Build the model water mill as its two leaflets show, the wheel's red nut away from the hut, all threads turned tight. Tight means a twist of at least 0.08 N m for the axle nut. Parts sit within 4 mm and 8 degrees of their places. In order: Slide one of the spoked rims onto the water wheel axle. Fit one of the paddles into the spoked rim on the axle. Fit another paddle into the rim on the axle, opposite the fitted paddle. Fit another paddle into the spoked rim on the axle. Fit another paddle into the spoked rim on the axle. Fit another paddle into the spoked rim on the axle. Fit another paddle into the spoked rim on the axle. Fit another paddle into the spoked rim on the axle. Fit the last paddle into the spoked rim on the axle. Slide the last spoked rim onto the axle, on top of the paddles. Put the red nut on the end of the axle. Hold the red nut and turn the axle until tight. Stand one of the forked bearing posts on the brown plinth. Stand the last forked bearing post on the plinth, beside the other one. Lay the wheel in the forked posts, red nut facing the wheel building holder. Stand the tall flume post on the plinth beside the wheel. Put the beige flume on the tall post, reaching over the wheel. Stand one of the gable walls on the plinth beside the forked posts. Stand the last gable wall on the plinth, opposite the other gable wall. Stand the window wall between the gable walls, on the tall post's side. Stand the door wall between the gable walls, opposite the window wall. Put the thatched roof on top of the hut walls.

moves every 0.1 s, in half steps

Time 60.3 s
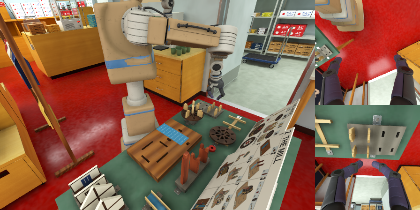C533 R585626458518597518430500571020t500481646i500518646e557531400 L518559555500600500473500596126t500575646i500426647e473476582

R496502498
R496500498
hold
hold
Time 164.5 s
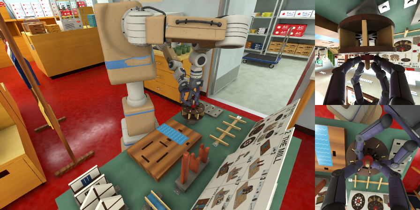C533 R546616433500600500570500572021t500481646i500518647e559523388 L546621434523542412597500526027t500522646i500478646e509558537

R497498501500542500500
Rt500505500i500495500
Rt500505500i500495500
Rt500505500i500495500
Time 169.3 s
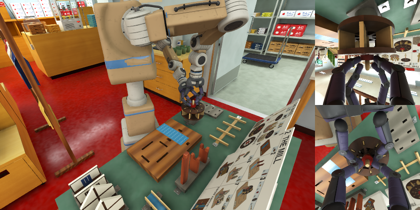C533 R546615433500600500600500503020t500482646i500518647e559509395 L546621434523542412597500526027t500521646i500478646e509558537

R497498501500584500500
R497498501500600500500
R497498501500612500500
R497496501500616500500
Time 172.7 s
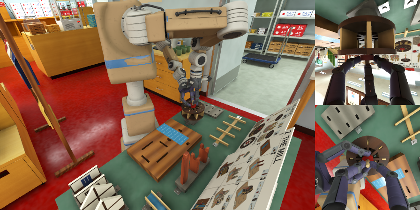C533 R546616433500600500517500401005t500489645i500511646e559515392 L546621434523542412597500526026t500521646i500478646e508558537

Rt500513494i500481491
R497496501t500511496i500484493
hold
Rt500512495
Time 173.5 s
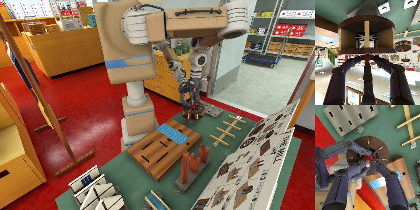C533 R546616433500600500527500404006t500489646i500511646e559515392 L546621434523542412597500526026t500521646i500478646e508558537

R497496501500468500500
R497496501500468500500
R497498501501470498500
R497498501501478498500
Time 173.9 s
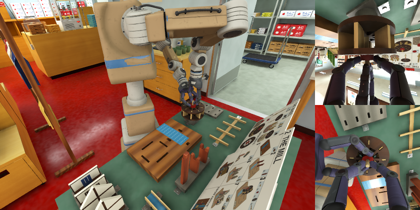C533 R546616433500600500548500412006t500489646i500511646e559514392 L546621434523542412597500526026t500521646i500478646e508558537

R496496500500486500500
hold
R497498501
hold
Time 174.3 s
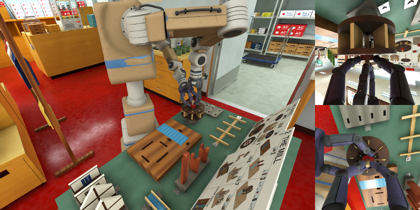C533 R546616433500600500553500415006t500489646i500511646e559514392 L546621434523542412597500526026t500521646i500478646e508558537

hold
hold
R497498501500486500500
R497498501500472500500
R497496501500466500500
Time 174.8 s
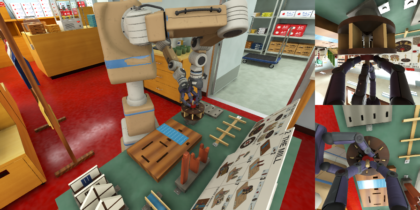C533 R546616433500600500561500421006t500489646i500511646e559514393 L546621434523542412597500526026t500521646i500478646e508558537

R497496501500468500500
R497498501500468500500
R497498501500472500500 L497498501
R497498501501478498500
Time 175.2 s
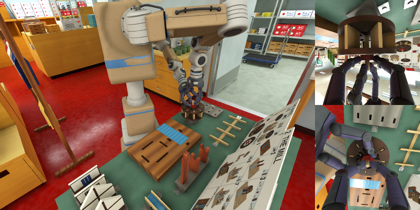C533 R546616433499600500577500436006t500489646i500511646e559513393 L546621434523542412597500526026t500521646i500478646e508558536

R497498501501486498500
Rt500513494i500482492
Rt500515493i500480491
R497496501t500517491i500477488
Rt500519490i500473486
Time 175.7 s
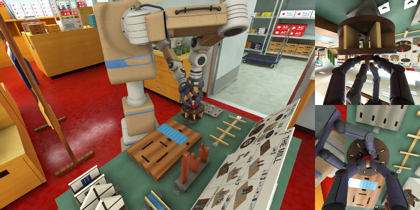C533 R546616433500600500581500441006t500489646i500511646e559513393 L546621434523542412597500526026t500521646i500478646e508558536

R497496501500498500500t500522488i500468482
R497496501500486500500t500524486i500465478e498492508
R497496501500474500500i500466479
R497496501498468499500
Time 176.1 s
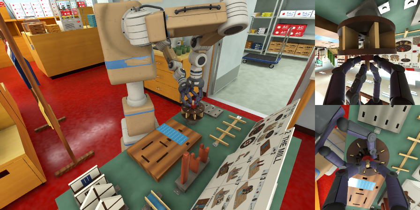C533 R546616433500600500586500449005t500490645i500511646e559511394 L546621434523542412597500526026t500521646i500478646e508558537

R497496501500466500500
R497496501500466500500
R497496501500472500500
R497496501500478500500
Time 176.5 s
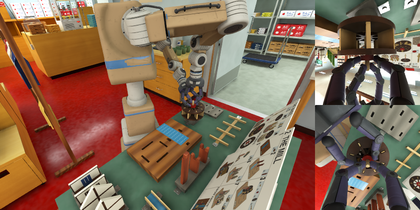C533 R546616433500600500595500470005t500490645i500511646e559511394 L546621434524542412597500526026t500521646i500478646e508558537

R497496501500486500500 Lt500487495i500519493
Lt500484494i500523491
Lt500482493i500526489
Lt500480492i500530487
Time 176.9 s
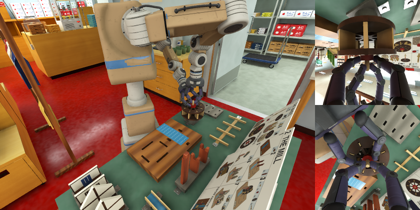C533 R546616433500600500597500475005t500490645i500511646e559511395 L546621434524542412597500526026t500521646i500478646e508558537

Lt500477490i500533484
R497496501500496500500 Lt500475489i500536482
R497498501500484500500
R497498501500474500500
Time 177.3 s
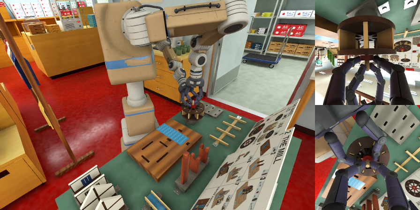C533 R546616433500600500598500479005t500490645i500511646e559511395 L546621434524542412597500526025t500520645i500478646e508558537

R498496499500468500500
R498496499500466500500
R498496499500466500500
R497496501498470499500
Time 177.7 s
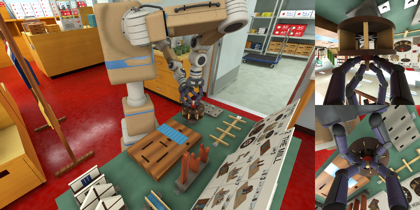C533 R546616433500600500600500503004t500490645i500510646e559510395 L546621434524542412597500526025t500520646i500478646e508558536

R498498499498478499500
R498498499500486500500
hold
hold
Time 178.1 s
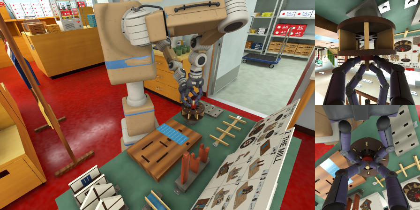C533 R546616434500600500599500514003t500490645i500510646e559510395 L546621434523542412597500526025t500520646i500478646e508558536

Rt500518491i500474486
Rt500506497i500491496
Rt500499500i500501500
Rt500497500i500503500
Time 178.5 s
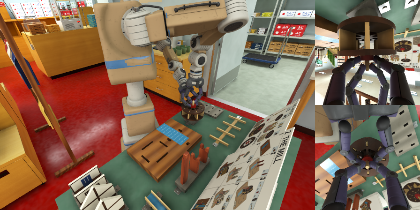C533 R546616433500600500599500514007t500488646i500511646e559510395 L546621434523542412597500526025t500520646i500479646e508558536

Rt500496500i500505500
Rt500491500i500510500
Rt500490500 Lt500481492i500529487
R497496501t500495500i500505500 Lt500487496i500520493
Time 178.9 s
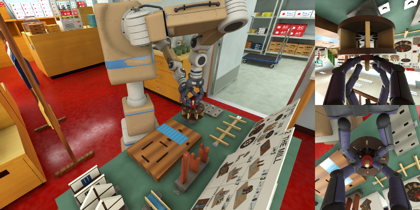C533 R546616433500600500599500514026t500478646i500520646e559509395 L546621434523542412597500526025t500520646i500478646e508558537

R497492501 Lt500489496i500517494
R497474501
R498452499500502500500 Lt500488496
R500432496498510499500
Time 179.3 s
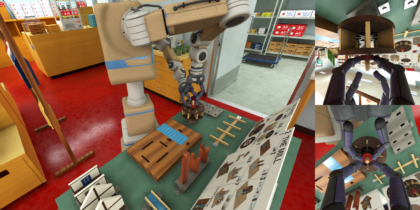C533 R546609433500600500599500513026t500478646i500521646e558506394 L546621434523542412597500526026t500521646i500478646e508558537

R503424490497524501500
R508428484499552502500e487448468
R511442479499578502500e488460462
R511454479498594499500e491474466
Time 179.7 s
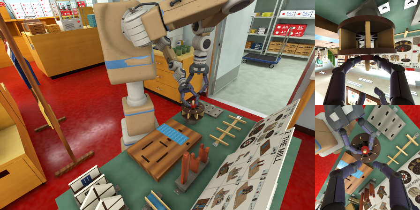C533 R548596429500600500596500471026t500478646i500521646e556495387 L546621434523542412597500526026t500521646i500478646e508558537

R510462481498602499500e492484469
R509466482500604500500e492486469
R507470483500604500500e493488471
R507472483498604499500
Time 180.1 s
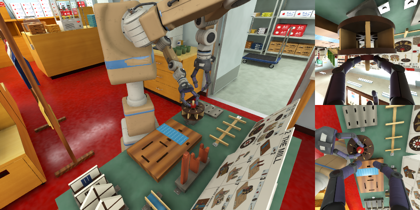C533 R551589425500600500549500413026t500478646i500521646e554492380 L546621434523542412597500526026t500521646i500478646e508558537

R507474483498606499500
R506474485498602499500
R506474485500604500500
R506474485500606500500e491490479
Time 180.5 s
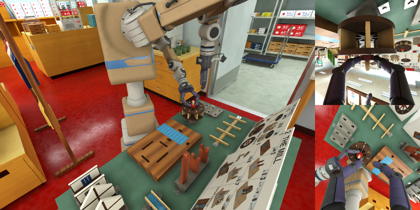C533 R553585421500600500476500403026t500478646i500521646e552490374 L546621434523542412597500526026t500521646i500478646e508558537

R506476485500604500500e491490484
R503476486498604499500e492492485
R503476486498604499500e493494483
R505476487500604500500e491494482
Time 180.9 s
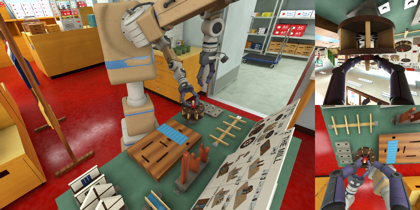C533 R554580418500600500416500446026t500478646i500521646e550488370 L546621434523542412597500526026t500521646i500478646e508558537

R506474485500606500500
R504476484500604500500
R504474484500606500500e489490483
R505474482500606500500e482476486
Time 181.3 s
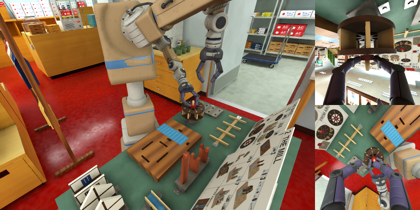C533 R556575414500600500402500518026t500478646i500521646e548487365 L546621434523542412597500526026t500521646i500478646e508558537

R505472482500606500500e482478486
R506468480500606500500e485488481
R508466477500604500500e483490480
R510460473499596502500e476476481
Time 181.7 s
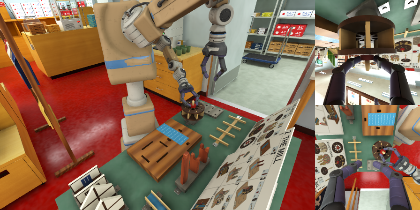C533 R558569409500600500440500580026t500478646i500521646e544483361 L546621434523542412597500526026t500521646i500478646e508558537

R509456471499586502500e474474482
R510450472500558500500e473478479
R510452473498530499500e474480484
R504468484498512499500e485484494
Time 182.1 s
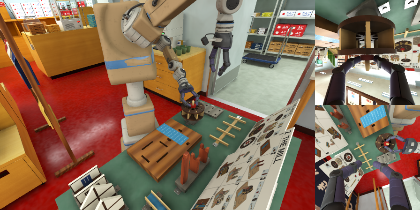C533 R560560403501600501473500596026t500478646i500521646e537478356 L546621434523542412597500526026t500521646i500478646e508558537

hold
hold
hold
hold
Lt500491497i500513496
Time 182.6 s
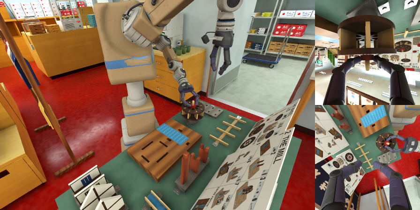C533 R560560403500600500474500596026t500478646i500521646e537477356 L546621434523542412597500526026t500521646i500478646e508558537

Lt500497499i500504499
Lt500501500i500499500
Lt500503500i500497500
Lt500505500i500495500
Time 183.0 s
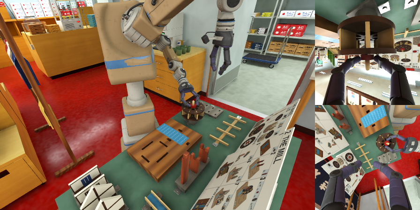C533 R560560403500600500473500596026t500478646i500521646e537477356 L546621434523542412597500526032t500524646i500476646e508558537

Lt500512500i500489500
Lt500509500i500492500
hold
hold
hold
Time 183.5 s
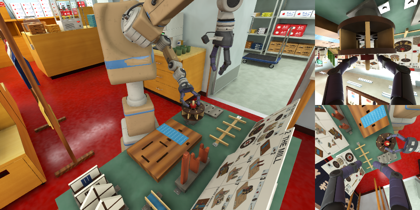C533 R560560403500600500473500596026t500478646i500521646e537477356 L546621434523542412597500526050t500534646i500467646e508558537

L495496504
L491486522
L487478543
L484472557
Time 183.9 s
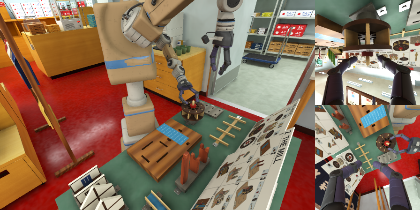C533 R560560403500600500473500596026t500478646i500521646e537477356 L544619440524542412597500526050t500534646i500467646e508557542

L483470563i500499500
L489466573e497464566
L497468587e492458571
L521474602
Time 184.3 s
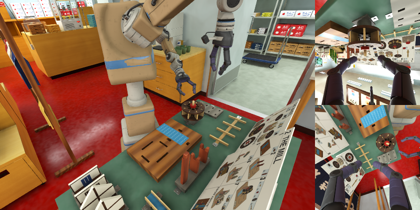C533 R560560403500600500473500596026t500478646i500521646e537477356 L543612456524542413597500526051t500534646i500466646e507550556

R497496501 L539480615
L554484621
L558486621
L557488618
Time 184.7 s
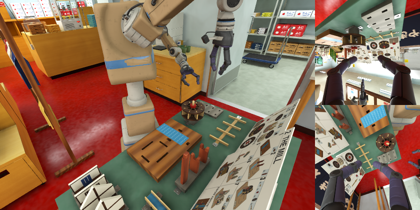C533 R560559403500600500473500596026t500478646i500521646e537477356 L555610481523542412597500526051t500534646i500466646e503543568

L555486619
L552484616
L549484612
L538486590
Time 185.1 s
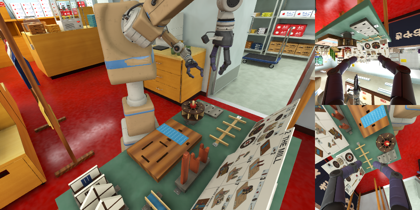C533 R560559403500600500473500596026t500478646i500521646e536477356 L567607505523542412597500526051t500534646i500466646e501540572

L526488566
L511492531
L503494508
hold
hold
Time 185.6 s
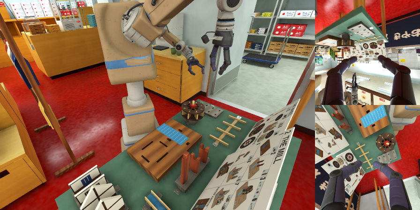C533 R560559403500600500473500596026t500478646i500521646e536477356 L570606511523542412597500526051t500534646i500466646e502540571

hold
hold
L496498498
hold
L496498498
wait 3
B498500496
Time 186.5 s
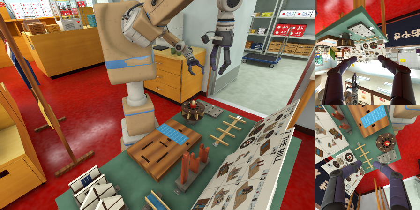C533 R560559403500600500474500596026t500478646i500521646e536477356 L570606511523542412597500526051t500534646i500466646e502540571

B493500483
B486501466
B480502450
B475502440
